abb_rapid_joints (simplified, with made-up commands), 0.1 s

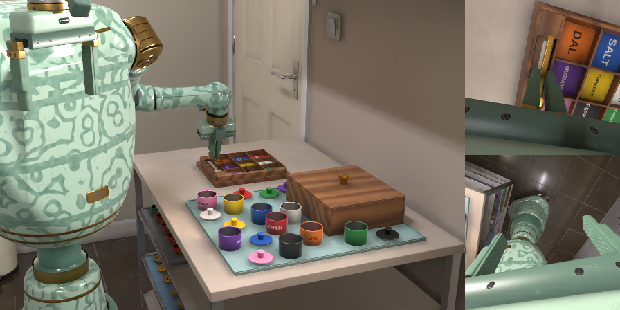R joints 129 53 -89 117 -106 133 -160, 344 -226 480, 0 0 -100, 0 -100 0, 110. L joints -47 23 66 97 75 -108 -52, -42 658 68, -20 15 -97, 58 82 1, 8. Torso joints 396. Base. Camera 1042 -780 670, -55 77 -32, 82 57 -1
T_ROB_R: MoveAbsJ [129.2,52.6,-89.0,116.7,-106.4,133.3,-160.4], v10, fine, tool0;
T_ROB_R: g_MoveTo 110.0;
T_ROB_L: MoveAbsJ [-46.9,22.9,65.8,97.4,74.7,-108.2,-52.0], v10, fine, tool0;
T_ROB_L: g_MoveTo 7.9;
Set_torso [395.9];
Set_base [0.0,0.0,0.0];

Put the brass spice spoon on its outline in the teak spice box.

T_ROB_L: MoveAbsJ [-46.9,22.8,65.7,97.6,74.5,-107.8,-52.9], v10, fine, tool0;
T_ROB_L: g_MoveTo 0.3;
